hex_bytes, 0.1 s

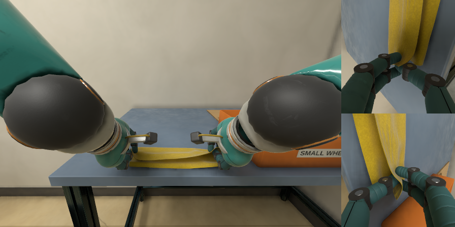R 121 190 298, 1 67 74, 0 -74 67, 0, tips 0 -5 144, 12 4 146, -12 4 146. L -109 190 296, -1 67 75, 1 75 -67, 0, tips 0 4 145, 12 -3 148, -12 -1 146. Base. Head 0 16. Camera 226, 0 28 96, 100 0 0

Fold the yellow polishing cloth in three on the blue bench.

7FB7FD7FC7F2806805FFF8008008008008008008008008008018077FF80B801800FFF800800800800800800800800800800800800800800
